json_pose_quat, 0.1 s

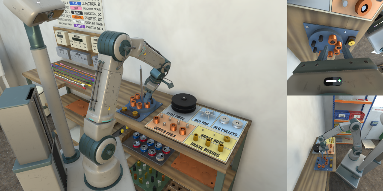R 364 318 97, -29 23 -93, -65 -76 1, 45. Base. Camera 78 -622 668, 23 84 -49, 96 -29 -4
{"arm": {"position": [0.364, 0.318, 0.097], "rotation": [0.061, -0.922, 0.339, 0.177], "gripper": 0.045}, "base": [0.000, 0.000, 0.000]}

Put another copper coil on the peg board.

{"arm": {"position": [0.364, 0.330, 0.085], "rotation": [0.056, -0.925, 0.336, 0.166]}}
